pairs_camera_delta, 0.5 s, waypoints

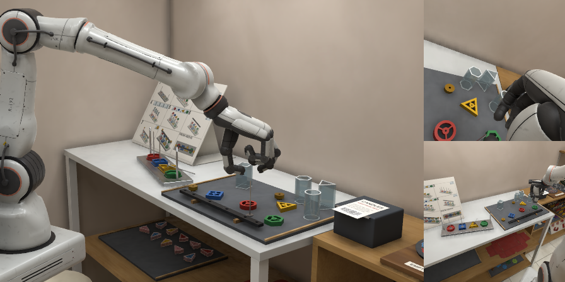R 101 85 1464, 7 96 26, 99 -10 10, 15, tips 24 41 154, 25 92 157, 9 62 105, -14 57 94, -31 56 84. Base. Camera 1350, 0 -97 -24

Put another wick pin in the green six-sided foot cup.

position x=+0 y=+11 z=+1 rotation rx=-0.4 ry=+0.4 rz=-0.3 grip=-1 thumb thumb_x=+0 thumb_y=+2 thumb_z=+0 index index_x=+0 index_y=-2 index_z=+0 middle middle_x=+0 middle_y=+0 middle_z=+0 ring ring_x=+0 ring_y=+1 ring_z=-1 little little_x=+0 little_y=+0 little_z=+0 | base forward=+0 left=-1 turn_left=+0.0
